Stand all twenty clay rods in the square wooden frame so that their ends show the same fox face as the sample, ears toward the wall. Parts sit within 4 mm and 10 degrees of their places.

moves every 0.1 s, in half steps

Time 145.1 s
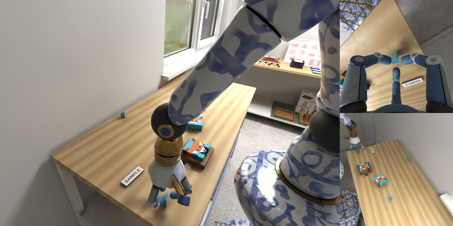C532 R502620324501600500401501512024t500480632i517510633m483510633e552493316

hold
hold
R500506502498500500500t500503500i497499500m503499500
R500512502t500505500i496498500m504497500
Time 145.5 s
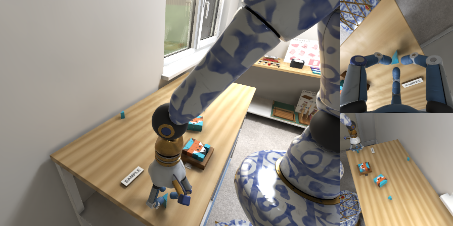C532 R502621324500600500401500512022t500481632i516509633m484509633e551493316

Ri496498500m504497500
Rt500504500i496497500m504497500
Rt500504500i496498500m505498500
Ri496498500m505498500
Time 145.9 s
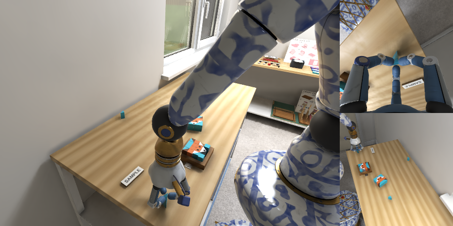C532 R502621324500600499401500512010t500487632i512507633m489506633e551494317

Rt500504500i495498500m505498500
Rt500504500i496497500m505497500
Rt500502500i498499500m502498500
Rt500500499i499499498m502498498
hold
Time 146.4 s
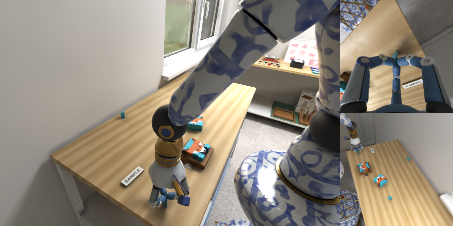C532 R502621324500600499401500512006t500488633i510506634m491505634e551494317

R502500502500502500500
R506492509500510500500t500501499m501499498
R510482518500524500500
R522470534500548500500
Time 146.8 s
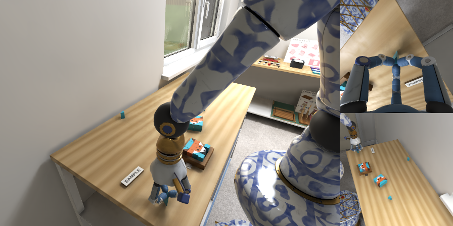C532 R503620326500600499402500520007t500487633i510506632m491505633e552493317

R531458548500568500500
R535448556500576500500
R535448556500578500500
R535460556502578498500
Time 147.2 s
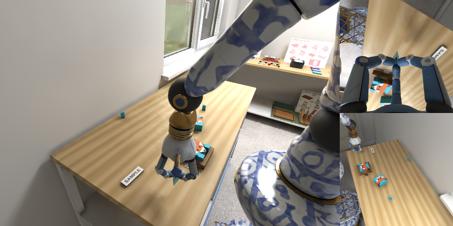C532 R510610336499600499425500566007t500487633i510506632m491505633e562486320

R536476558502578498500
R536490558502578498500
R535496556500578500500
R535500556500578500500e502498500
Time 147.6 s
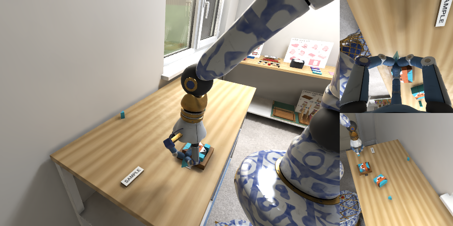C532 R517607348499600499473501596007t500487633i510506632m491505633e566484322

R536500558502578500500
R536500558502578498500
R536500558502578498500
R535500556502578500500
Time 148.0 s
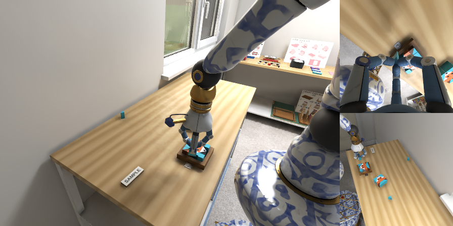C532 R525607360500600500530500596007t500487633i510506632m491505633e566484323

R535500554500578500500
R535500556500578500500
R536502558502578498500
R536504558502576498500
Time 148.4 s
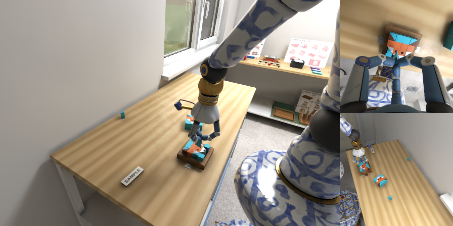C532 R532607372500600500577500564007t500487633i510506632m491505633e563486324

R533508554502574500500
R526512541502556500500
R516516525500536500500e470516505
R507510511500516500500
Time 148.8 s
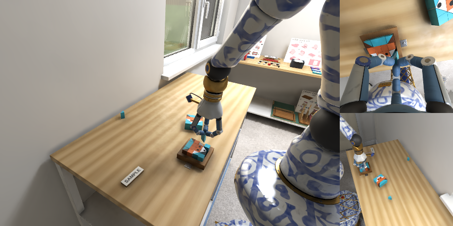C532 R538609381500600500596500527007t500487633i510506632m491505633e556489326

R503504503
R502500500502500500500
R500500500
hold
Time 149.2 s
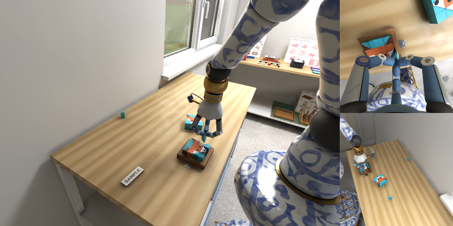C532 R538610381500600501597500525007t500487633i510506632m491505633e555489326

R500500502500500502500
R502502502500500510500
R506504501500500516500
R506510499501500514500
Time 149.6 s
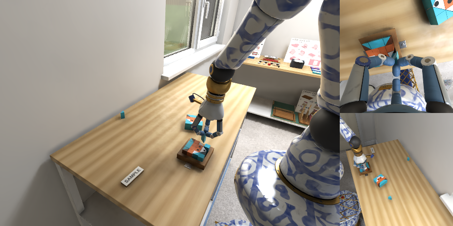C532 R538610381494600501597506525007t500487633i510506632m491505633e558487329

R502516500
R498522492
R497522486
R499522488
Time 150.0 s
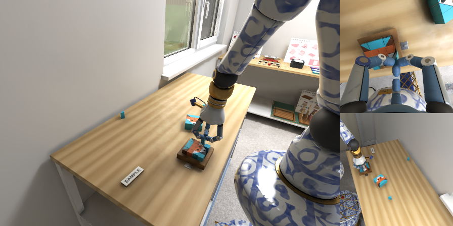C532 R538614380492600501597508525007t500487633i510506632m491505633e558488331

R499522494
R500520500
R500514502
R500508502
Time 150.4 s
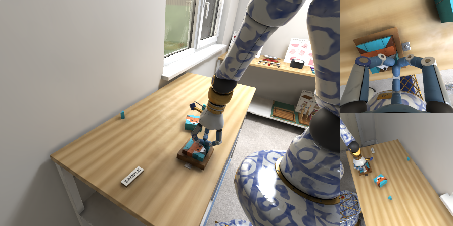C532 R538619379492600501597508525007t500487633i510506632m491505633e555490333

hold
hold
hold
R500500500498500500500i500499500m501500500
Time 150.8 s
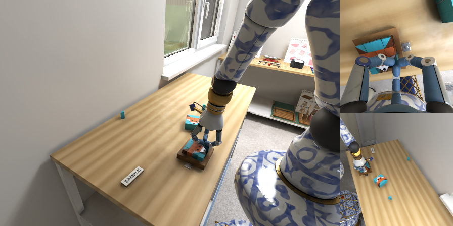C532 R538619379491600501597508525007t500487633i510506632m491505633e554490333

R502500500t500500499i500500501m501500500
Rt500499500i501501500m499501500
Rt500498500i502501500m498501500
R500496500t500496501i503502500m495502500
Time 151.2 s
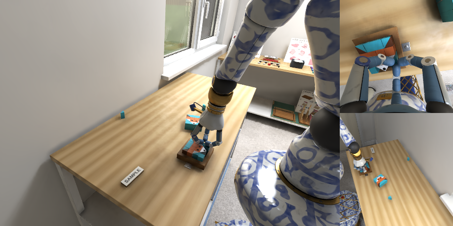C532 R538619379491600500597508525008t500486633i510506633m491506633e554490334

R501490504t500494500i506504500m492504500
R504478516500494500500
R506470536502486498500i504502500
R512464569503472497500
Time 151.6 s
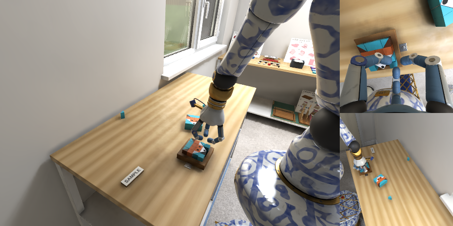C532 R539615383492600500595508529021t500481633i516510633m484509633e556489334

R516464599503462497500
R520476614503456495500
R520490616503454495500
R517498613503454495500
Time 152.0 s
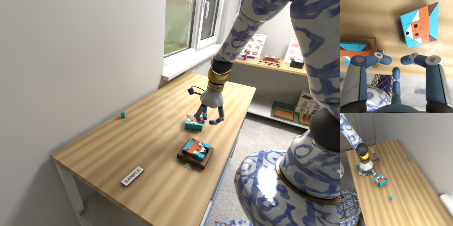C532 R542610405494600500582505557023t500480632i516510633m483510633e554492346

R520500614503454497500
R520500614503454497500e485540579
R520502614503456497500
R518506615503454497500
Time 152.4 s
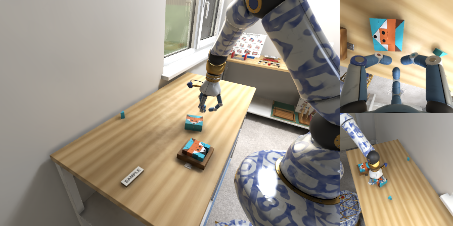C532 R546610429497600499559502581023t500480632i516510633m483510633e551500363

R520514614502454498500
R520528614502454498500
R518540609502458498500
R515540583504468499500
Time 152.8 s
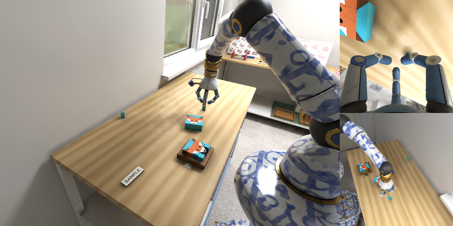C532 R550615453500600498529502596023t500480632i517510633m483510633e552513383

R508530554504478501500
R501516524
hold
hold
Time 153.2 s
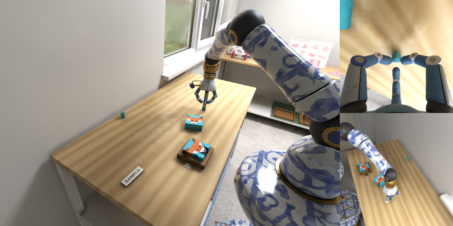C532 R552620460500600499520501598023t500480632i517510633m483510633e554519389

R500498498500500500500
hold
hold
R498506500t500503500i497498500m503499500
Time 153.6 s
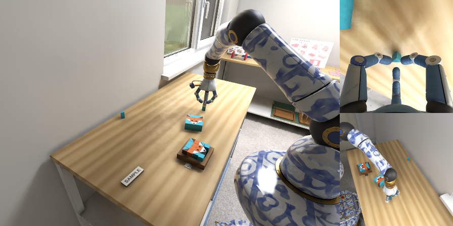C532 R552620460500600499520501598023t500480633i516510633m483510633e554519388

R496512501t500506500i495497500m505498500
R498510500502500500500
Rt500504500i495497500m504497500
Rt500504500i495497500m504497500
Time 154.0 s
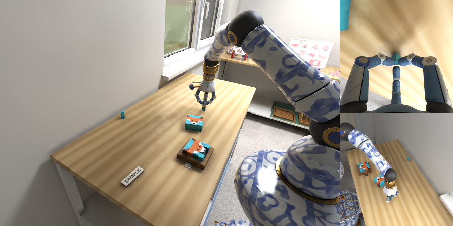C532 R551621460500600500520500598011t500486633i511506633m488507633e553519389

R500500500t500504500i495497500m504497500
Rt500504500i495497500m505497500
Rt500500499i499499499m501499499
Rt500500499i498499498m502499498
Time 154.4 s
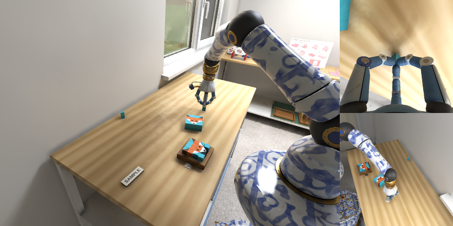C532 R551621460500600500520500598006t500488633i509505634m490506634e553519389

Ri498499497
Rt500501499
R500498498
R498492484500494500500
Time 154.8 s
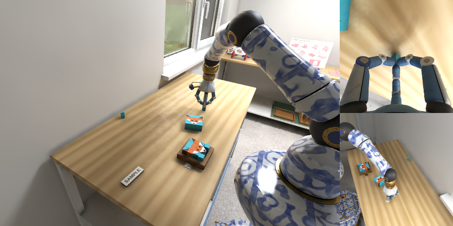C532 R551621460500600500519500598007t500488633i509505633m489506633e553519388

R494482464500484500500i498500499
R488468431500468500500
R484456401500454500500e501422424
R482448383500448500500
